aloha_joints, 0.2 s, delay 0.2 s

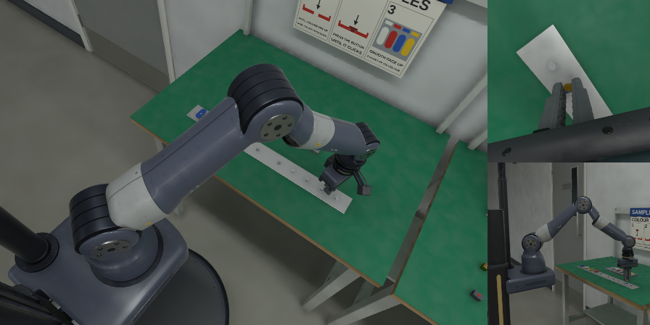R joints 33 59 65 0 57 -106, 527 -308 43, 0 0 -100, -95 30 0, 11. Torso joints 506. Base. Camera -13 -318 849, 48 27 -84, 57 -82 7
[0.581, 1.022, 1.131, -0.006, 0.989, -1.845, 0.10, 0.506, 0.000, 0.000, 0.000]

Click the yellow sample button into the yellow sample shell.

[0.406, 0.900, 1.340, -0.009, 0.901, -1.759, 0.08, 0.506, 0.000, 0.000, 0.000]
